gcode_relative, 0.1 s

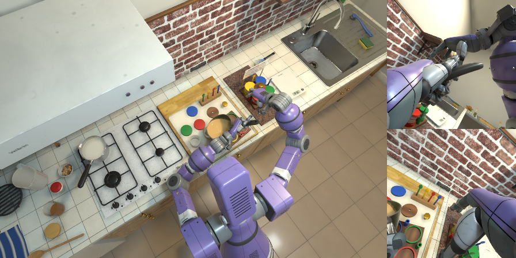R 480 -398 328, 7 -1 -100, 99 -8 7, 96, tips 15 -12 123, 24 101 126, 6 107 125, -10 40 66. L 391 -345 278, -41 -90 -15, -76 43 -48, 0, tips 66 -96 79, 22 -41 66, 5 -37 60, -13 -44 60. Base. Camera 114 193 1411, 34 -20 -92, -51 -86 1

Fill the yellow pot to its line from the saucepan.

G4 P0
